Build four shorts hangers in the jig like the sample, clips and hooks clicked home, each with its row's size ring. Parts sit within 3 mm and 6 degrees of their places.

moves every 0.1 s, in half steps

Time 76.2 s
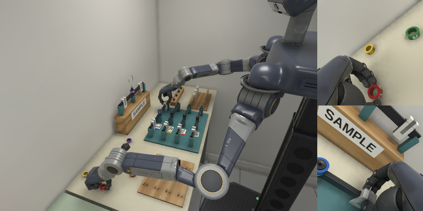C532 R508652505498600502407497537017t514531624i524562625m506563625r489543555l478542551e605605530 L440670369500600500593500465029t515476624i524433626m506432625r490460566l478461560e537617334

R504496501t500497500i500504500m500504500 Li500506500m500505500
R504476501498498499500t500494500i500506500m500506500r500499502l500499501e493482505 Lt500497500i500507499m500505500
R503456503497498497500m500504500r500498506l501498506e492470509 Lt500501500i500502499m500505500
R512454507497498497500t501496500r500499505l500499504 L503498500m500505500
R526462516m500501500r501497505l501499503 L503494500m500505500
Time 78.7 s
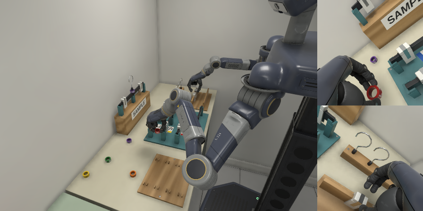C532 R561650542500600500406500535029t515524624i524569625m506569625r491540566l479539559e664606533 L498643428500600500594500465020t515474624i524438625m506439625r490457556l478458551e531619343

L578500575e459508578
L578500575e461508587
L578500575e466506597
L578500575e473504605
L578500575e482502610
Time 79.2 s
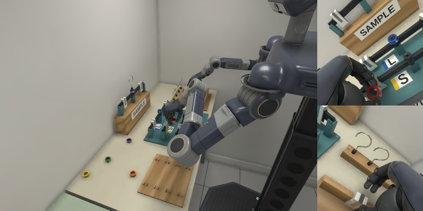C532 R561650542500600500406500535029t515524624i524569625m506569625r491540566l479539559e664606533 L519644449499600500594501465020t515474624i524438625m506439625r490457556l478458551e522621367

L575500573e492502610
L565500562e499500595
L551500548e504498573
L528500526
Lt501488497i499507498m500504498
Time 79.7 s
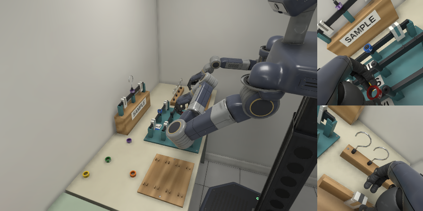C532 R561650543500600500406500535029t515524624i524569625m506569625r491540566l479539559e664606533 L532644463499600500594501465020t515474624i524438625m506439625r490457556l478458551e521620390

Lt501490498i499506499m500503499
L501498496t500491498i499506498
hold
hold
hold
